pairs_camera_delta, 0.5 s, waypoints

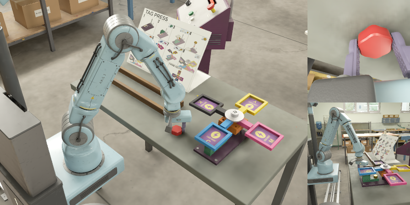R 73 111 1370, 0 78 62, 100 -3 3, 44. Base. Camera 952, 0 -79 -62

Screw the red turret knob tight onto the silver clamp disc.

position x=+36 y=-58 z=-53 rotation rx=+0.0 ry=-10.4 rz=-8.3 grip=-9 | base forward=+0 left=+0 turn_left=+0.0
